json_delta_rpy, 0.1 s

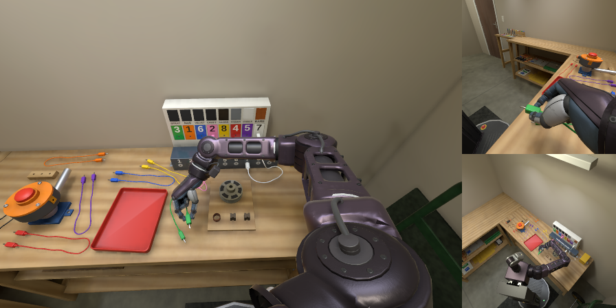R 386 -103 128, -54 22 -81, 39 92 0, 2, tips 14 30 104, 14 50 105, 5 38 53, -8 36 47, -18 35 43. Base. Head -37 46. Camera 115 -51 636, 55 -42 -72, -60 -80 0

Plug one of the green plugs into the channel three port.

{"arm": {"position": {"x": 0.0, "y": 0.2, "z": 1.5}, "grip": 0.00, "thumb": {"thumb_x": -0.4, "thumb_y": -2.3, "thumb_z": 1.0}, "index": {"index_x": -0.5, "index_y": 1.5, "index_z": 1.1}}}
